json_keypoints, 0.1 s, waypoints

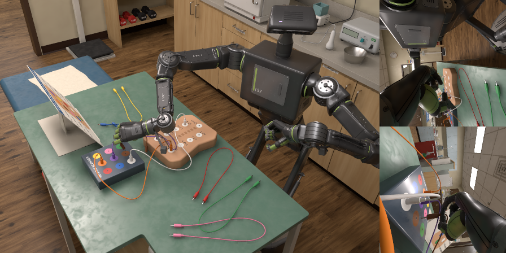R 651 -361 1003, 14 -77 -62, 92 -13 36, 0, tips 17 40 106, 22 49 107, 6 46 63, -11 43 55, -22 42 50. L 365 147 1088, 44 -59 -68, 80 60 -1, 12, tips 18 -28 106, 18 -66 107, 7 -44 74, -10 -41 66, -21 -39 60. Base. Camera 1345 589 1989, -60 -50 -62, -64 77 1
{"right": {"points": [634.3, -268.6, 1077.2, 641.5, -360.0, 999.1, 659.9, -362.6, 1006.4], "thumb": [17.2, 39.9, 106.0], "index": [21.7, 49.0, 107.2], "middle": [6.5, 45.5, 62.9], "ring": [-10.5, 42.9, 55.4], "little": [-22.2, 41.6, 50.4]}, "left": {"points": [312.6, 217.7, 1169.3, 378.0, 156.4, 1088.0, 352.6, 137.2, 1088.2], "thumb": [17.6, -27.9, 106.5], "index": [17.7, -65.7, 107.4], "middle": [6.6, -43.7, 74.0], "ring": [-9.6, -40.5, 66.0], "little": [-20.9, -38.8, 59.9]}, "base": [0.0, 0.0, 0.000]}

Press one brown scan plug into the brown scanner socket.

{"right": {"points": [634.4, -267.9, 1077.0, 640.9, -359.6, 999.1, 659.7, -362.1, 1006.4], "thumb": [18.0, 45.3, 102.9], "index": [20.6, 43.1, 103.3], "middle": [6.4, 44.1, 63.4], "ring": [-9.8, 43.3, 56.1], "little": [-21.7, 41.6, 50.8]}, "left": {"points": [311.9, 217.4, 1168.6, 378.1, 155.9, 1088.0, 352.5, 136.5, 1088.2], "thumb": [17.7, -28.2, 106.3], "index": [17.7, -65.8, 107.3], "middle": [6.6, -43.7, 74.1], "ring": [-9.7, -40.6, 64.5], "little": [-20.7, -38.7, 60.0]}, "base": [-0.5, 0.2, 0.000]}
